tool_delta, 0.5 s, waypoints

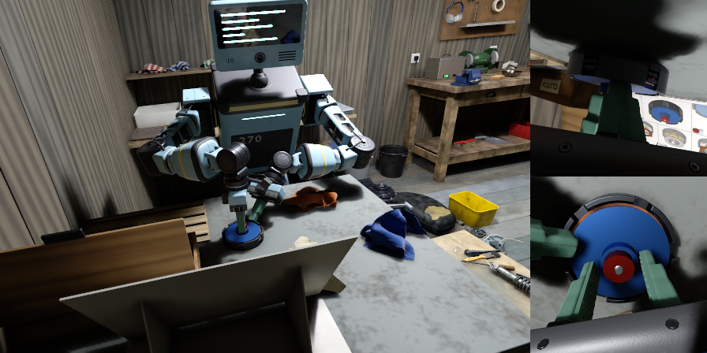R -103 504 778, 1 100 -1, 7 -1 -100, 42. L -72 518 826, -46 55 -70, 84 1 -54, 0. Base. Camera 558, -3 42 91, 100 7 0

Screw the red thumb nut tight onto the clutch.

R500501500500500500458 L512501507500503499500 B500500500
